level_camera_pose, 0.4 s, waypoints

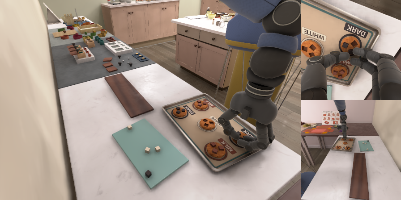R 263 419 352, 1 100 0, 67 -1 -74, 4, tips 0 -15 159, 15 14 161, -15 9 159. Camera 1219, -3 58 82, 100 5 0
R566605338501600500567499426004t500500500i500500500m500500500

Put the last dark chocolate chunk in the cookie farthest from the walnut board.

R566605338501600500567499426012t500497500i500503500m500507501
